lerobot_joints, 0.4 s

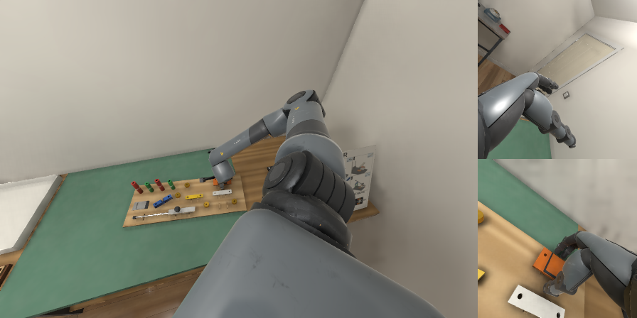R joints 32 84 -71 107 -151 58 -68, 428 -414 866, 0 1 -100, 64 -77 -1, 66, tips 17 5 124, 27 88 125, 6 88 125, -13 40 66. L joints -47 81 69 136 -122 33 -39, 486 277 1418, 74 -67 -2, -66 -74 11, 96, tips 17 13 122, 29 -106 123, 6 -107 125, -18 -107 121. Torso joints 793. Base. Head -57 48. Camera 94 -66 1547, 37 -56 -74, -83 -55 0
{"right_j1.pos": 32.3, "right_j2.pos": 84.3, "right_j3.pos": -71.2, "right_j4.pos": 107.3, "right_j5.pos": -151.5, "right_j6.pos": 58.2, "right_j7.pos": -67.8, "right_grip.pos": 69, "right_thumb_x.pos": 16.9, "right_thumb_y.pos": 5.0, "right_thumb_z.pos": 123.6, "right_index_x.pos": 27.3, "right_index_y.pos": 87.8, "right_index_z.pos": 124.6, "right_middle_x.pos": 5.6, "right_middle_y.pos": 88.1, "right_middle_z.pos": 124.8, "right_ring_x.pos": -13.1, "right_ring_y.pos": 39.8, "right_ring_z.pos": 66.4, "left_j1.pos": -47.1, "left_j2.pos": 80.6, "left_j3.pos": 69.4, "left_j4.pos": 136.4, "left_j5.pos": -121.9, "left_j6.pos": 33.3, "left_j7.pos": -39.2, "left_grip.pos": 100, "left_thumb_x.pos": 16.9, "left_thumb_y.pos": 12.7, "left_thumb_z.pos": 122.0, "left_index_x.pos": 29.1, "left_index_y.pos": -106.0, "left_index_z.pos": 123.5, "left_middle_x.pos": 5.6, "left_middle_y.pos": -106.9, "left_middle_z.pos": 124.6, "left_ring_x.pos": -18.0, "left_ring_y.pos": -107.0, "left_ring_z.pos": 121.0, "t1.pos": 793.4, "forward.pos": 0.0, "left.pos": 0.0, "turn_left.pos": 0.0, "pan.pos": -56.6, "tilt.pos": 47.7}

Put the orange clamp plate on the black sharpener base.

{"right_j1.pos": 32.1, "right_j2.pos": 83.8, "right_j3.pos": -71.3, "right_j4.pos": 106.6, "right_j5.pos": -151.8, "right_j6.pos": 58.0, "right_j7.pos": -67.8, "right_grip.pos": 69, "right_thumb_x.pos": 17.0, "right_thumb_y.pos": 5.1, "right_thumb_z.pos": 123.7, "right_index_x.pos": 27.6, "right_index_y.pos": 88.0, "right_index_z.pos": 124.6, "right_middle_x.pos": 5.6, "right_middle_y.pos": 88.3, "right_middle_z.pos": 124.8, "right_ring_x.pos": -13.4, "right_ring_y.pos": 39.8, "right_ring_z.pos": 66.5, "left_j1.pos": -47.0, "left_j2.pos": 80.7, "left_j3.pos": 69.3, "left_j4.pos": 136.3, "left_j5.pos": -122.0, "left_j6.pos": 33.3, "left_j7.pos": -39.1, "left_grip.pos": 100, "left_thumb_x.pos": 16.9, "left_thumb_y.pos": 12.6, "left_thumb_z.pos": 122.0, "left_index_x.pos": 29.1, "left_index_y.pos": -106.0, "left_index_z.pos": 123.5, "left_middle_x.pos": 5.6, "left_middle_y.pos": -106.9, "left_middle_z.pos": 124.6, "left_ring_x.pos": -18.0, "left_ring_y.pos": -107.0, "left_ring_z.pos": 121.0, "t1.pos": 793.4, "forward.pos": 0.0, "left.pos": 0.0, "turn_left.pos": 0.0, "pan.pos": -56.5, "tilt.pos": 47.6}
